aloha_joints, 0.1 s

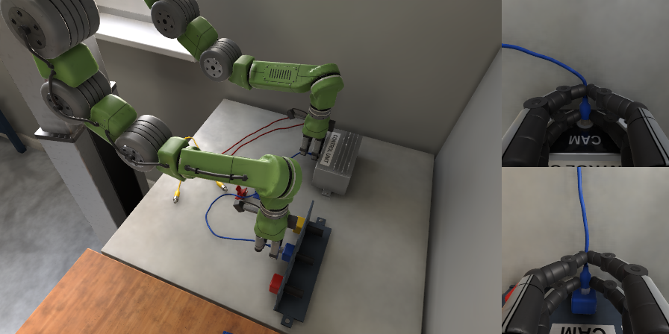R joints 15 -8 54 56 135 128 39, 495 -305 42, 0 0 -100, 17 99 0, 0, tips 19 -3 144, 18 7 145, -18 11 145, -18 -13 146. L joints -18 31 10 60 136 126 48, 584 35 42, 0 -1 -100, 27 96 -1, 0, tips 19 6 145, 18 -6 145, -18 -12 146, -18 12 145. Torso joints 783. Base. Camera 504 -730 773, -10 67 -73, 99 15 1
[-0.309, 0.541, 0.176, 1.040, 2.377, 2.191, 0.838, 0.00, 0.019, 0.006, 0.145, 0.018, -0.006, 0.145, -0.018, -0.012, 0.146, -0.018, 0.012, 0.145, 0.255, -0.136, 0.948, 0.972, 2.347, 2.235, 0.688, 0.00, 0.019, -0.003, 0.144, 0.018, 0.007, 0.145, -0.018, 0.011, 0.145, -0.018, -0.013, 0.146, 0.783, 0.000, 0.000, 0.000]

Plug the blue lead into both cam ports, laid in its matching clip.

[-0.308, 0.536, 0.180, 1.047, 2.375, 2.189, 0.835, 0.24, 0.019, 0.024, 0.146, 0.018, -0.025, 0.147, -0.018, -0.024, 0.147, -0.018, 0.024, 0.147, 0.256, -0.137, 0.951, 0.976, 2.348, 2.232, 0.685, 0.24, 0.018, -0.025, 0.147, 0.018, 0.024, 0.146, -0.018, 0.024, 0.147, -0.018, -0.024, 0.147, 0.782, 0.000, 0.000, 0.000]
